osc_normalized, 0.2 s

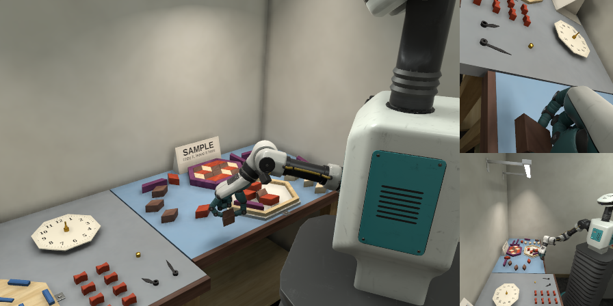R 405 -324 72, 0 0 -100, 88 48 0, 19, tips 17 23 107, 17 69 108, 7 45 63, -10 42 56, -22 41 51. Base. Camera 30 650 730, 33 -86 -39, -93 -37 2

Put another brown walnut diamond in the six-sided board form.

[-0.001, -0.001, 0.000, 0.000, 0.000, 0.000, 0.92, 0.000, 0.000, 0.000, 0.000, 0.000, 0.000, 0.000, 0.000, 0.000, 0.000, 0.000, 0.000, 0.000, 0.000, 0.000, 0.007, -0.098, -0.001]
